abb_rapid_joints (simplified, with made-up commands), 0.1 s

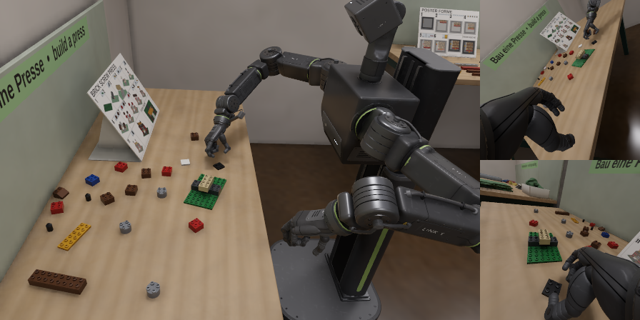R joints 82 59 -106 109 102 -26 8, 465 -127 43, -26 39 -88, 81 58 2, 28, tips 13 11 90, 13 67 91, 5 36 63, -8 34 56, -18 33 50. L joints 101 118 -87 122 111 -72 -32, 310 440 203, 0 0 -100, -82 57 0, 40, tips 12 -13 104, 20 -65 105, 6 -65 105, -9 -34 56, -18 -33 50. Torso joints 613. Base. Camera 520 915 737, -10 -82 -56, -99 7 8
T_ROB_R: MoveAbsJ [81.7,58.9,-106.1,108.5,102.0,-26.3,8.3], v10, fine, tool0;
T_ROB_R: g_MoveTo 28.0;
T_ROB_R: Set_thumb [13.3,11.1,90.4];
T_ROB_R: Set_index [13.1,67.3,91.0];
T_ROB_R: Set_middle [5.2,36.2,62.8];
T_ROB_R: Set_ring [-8.0,33.8,55.5];
T_ROB_R: Set_little [-18.0,32.6,50.4];
T_ROB_L: MoveAbsJ [101.4,118.2,-87.4,121.8,111.2,-71.8,-31.8], v10, fine, tool0;
T_ROB_L: g_MoveTo 39.9;
T_ROB_L: Set_thumb [12.4,-12.9,104.1];
T_ROB_L: Set_index [20.1,-65.5,104.9];
T_ROB_L: Set_middle [5.8,-65.3,104.6];
T_ROB_L: Set_ring [-8.7,-34.0,55.5];
T_ROB_L: Set_little [-18.0,-32.6,49.6];
Set_torso [612.7];
Set_base [0.0,0.0,0.0];

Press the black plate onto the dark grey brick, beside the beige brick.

T_ROB_R: MoveAbsJ [80.6,58.0,-106.4,107.6,101.5,-25.2,8.1], v50, fine, tool0;
T_ROB_R: g_MoveTo 28.6;
T_ROB_R: Set_thumb [13.2,10.0,90.9];
T_ROB_R: Set_index [13.2,67.4,91.0];
T_ROB_R: Set_middle [5.3,36.2,62.9];
T_ROB_R: Set_ring [-8.0,33.1,55.5];
T_ROB_R: Set_little [-17.9,32.9,50.2];
T_ROB_L: g_MoveTo 39.8;
T_ROB_L: Set_thumb [12.4,-12.8,104.1];
T_ROB_L: Set_index [20.0,-65.6,104.9];
T_ROB_L: Set_little [-17.5,-32.5,49.0];
Set_base [-0.1,0.2,0.0];
